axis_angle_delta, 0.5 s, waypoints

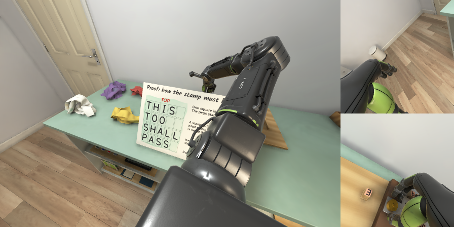R 195 -800 61, 0 0 -100, 0 -100 0, 32, tips 15 23 124, 25 69 126, 7 70 125, -9 40 59, -22 40 54. L 524 268 245, 0 0 -100, -100 0 0, 96, tips 15 12 123, 21 -106 124, 4 -106 125, -13 -107 122, -28 -104 102. Base. Head -60 40. Camera 62 -75 486, 38 -66 -65, -87 -50 0

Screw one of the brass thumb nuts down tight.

right position: 0.0 0.0 -0.5; rotation: -0.01 -0.01 1.00 31.9; gripper: 3.3; thumb: 0.0 0.0 0.0; index: -0.1 0.1 0.0; middle: 0.0 0.1 0.0; ring: -0.1 0.0 0.6; little: 0.1 -0.2 0.3
left position: 0.0 -0.1 0.0
base: 0.0 0.0 0.0
head: 0.1 -0.1
